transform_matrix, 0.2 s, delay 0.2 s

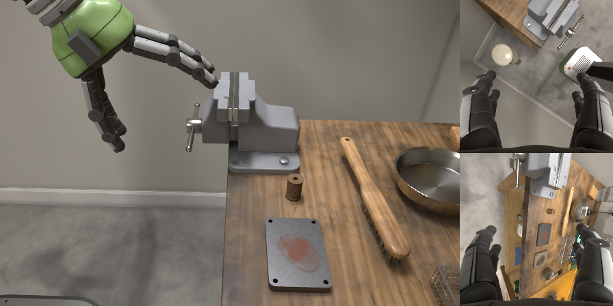R 495 -41 1089, 55 13 -82, 81 13 57, 126, tips 18 -74 147, 18 74 147, -18 74 147, -18 -74 147. L 533 349 1171, 13 -17 -98, -82 -57 -1, 126, tips 18 74 147, 18 -74 147, -18 -74 147, -18 74 147. Camera 594 -474 1330, -2 81 -59, 100 3 1
right matrix: -0.183 0.814 0.552 0.495 0.983 0.131 0.131 -0.041 0.034 0.566 -0.824 1.089; gripper: 0.126; thumb: 0.018 -0.074 0.147; index: 0.018 0.074 0.147; middle: -0.018 0.074 0.147; ring: -0.018 -0.074 0.147
left matrix: 0.561 -0.818 0.128 0.533 -0.800 -0.575 -0.171 0.349 0.214 -0.007 -0.977 1.171; gripper: 0.126; thumb: 0.018 0.074 0.147; index: 0.018 -0.074 0.147; middle: -0.018 -0.074 0.147; ring: -0.018 0.074 0.147

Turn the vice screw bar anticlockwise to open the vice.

right matrix: -0.386 0.717 0.581 0.477 0.907 0.409 0.099 -0.006 -0.166 0.565 -0.808 1.067
left matrix: 0.560 -0.818 0.129 0.533 -0.800 -0.575 -0.170 0.349 0.214 -0.008 -0.977 1.171
